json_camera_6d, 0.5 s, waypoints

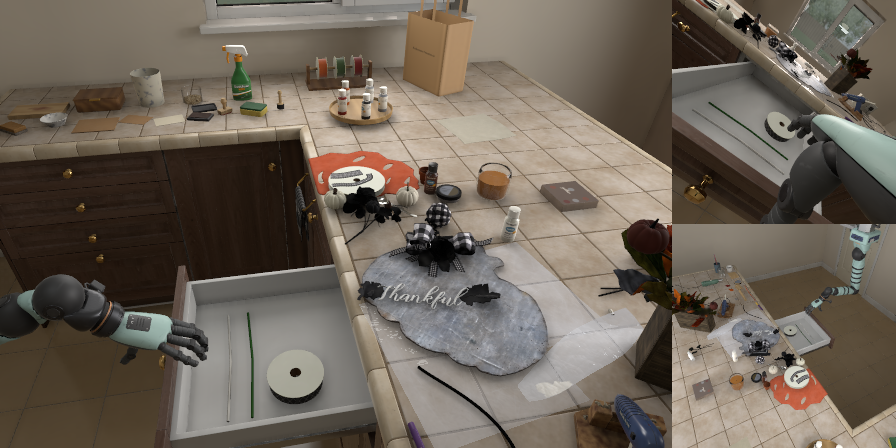R -337 259 933, 8 80 60, 98 -18 10, 96, tips 15 -30 113, 28 123 113, 5 124 113, -18 123 110, -42 113 95. Base. Camera 1672, 0 -81 -59
{"arm": {"position": [-0.337, 0.259, 0.933], "rotation": [-0.184, -0.578, 0.795, 0.979, -0.175, 0.099], "gripper": 0.096, "thumb": [0.015, -0.030, 0.113], "index": [0.028, 0.123, 0.113], "middle": [0.005, 0.124, 0.113], "ring": [-0.018, 0.123, 0.110], "little": [-0.042, 0.113, 0.095]}, "base": [0.000, 0.000, 0.000]}

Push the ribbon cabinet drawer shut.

{"arm": {"position": [-0.443, 0.292, 0.932], "rotation": [-0.189, -0.575, 0.796, 0.982, -0.108, 0.155], "gripper": 0.096, "thumb": [0.015, -0.031, 0.112], "index": [0.028, 0.123, 0.113], "middle": [0.005, 0.124, 0.113], "ring": [-0.018, 0.123, 0.110], "little": [-0.043, 0.116, 0.092]}, "base": [0.000, 0.000, 0.000]}
